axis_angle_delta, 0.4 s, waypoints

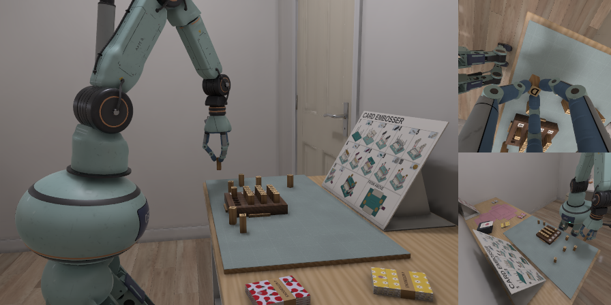R 297 256 117, 0 1 -100, 98 -17 0, 15, tips 0 -15 146, 15 8 146, -14 7 146. Base. Camera 189 -1007 364, 11 98 -18, 99 -12 -3

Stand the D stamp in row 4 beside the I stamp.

position: 1.1 -10.4 0.8; rotation: -0.01 0.00 1.00 43.3; gripper: 0.0; thumb: 0.0 0.3 -0.1; index: -0.6 -0.2 -0.2; middle: 0.6 -0.3 -0.3
base: 0.0 0.0 0.0
